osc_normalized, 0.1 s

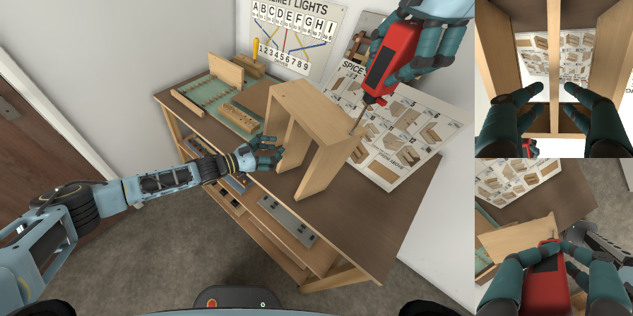R 443 -264 433, -1 2 -100, -99 -16 0, 0, tips 20 1 120, 19 14 127, -19 22 129, -19 -29 131. L 514 -118 149, 38 -93 1, 93 38 1, 29, tips 19 22 131, 19 -23 131, -19 -23 131, -19 23 131. Base. Head 0 52. Camera 125 1 598, 62 0 -79, 0 -100 0

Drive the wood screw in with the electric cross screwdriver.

[0.000, 0.000, 0.000, 0.000, 0.000, 0.000, 1.00, 0.000, 0.000, 0.000, 0.000, 0.000, 0.000, 0.000, 0.000, 0.000, 0.000, 0.000, 0.000, 0.000, 0.000, 0.000, 0.000, 0.000, 0.000, 0.48, 0.000, 0.000, 0.000, 0.000, 0.000, 0.000, 0.000, 0.000, 0.000, 0.000, 0.000, 0.000, 0.000, 0.000, 0.000, 0.000, 0.000]
